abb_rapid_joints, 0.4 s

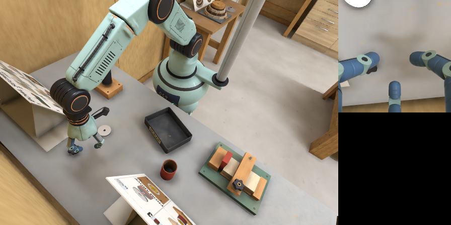R joints 6 36 83 2 55 -54, 558 -59 949, 0 1 -100, 68 73 0, 46, tips 0 -31 146, 27 15 147, -27 16 147. Torso joints 280. Base. Camera 757 289 1609, -59 -22 -77, -51 85 16
MoveAbsJ [6.2,35.7,82.5,1.7,54.5,-54.3], vmax, fine, tool0;
g_MoveTo 46.0;
Set_thumb [0.0,-31.0,146.2];
Set_index [26.8,15.3,146.6];
Set_middle [-26.8,15.7,146.5];
Set_torso [279.7];
Set_base [0.0,0.0,0.0];

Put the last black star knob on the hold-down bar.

MoveAbsJ [11.7,40.3,75.9,1.9,56.0,-78.3], vmax, fine, tool0;
g_MoveTo 46.1;
Set_thumb [0.0,-30.2,146.4];
Set_index [27.1,14.7,146.5];
Set_middle [-26.7,15.6,146.5];
Set_base [-0.2,-0.2,0.0];
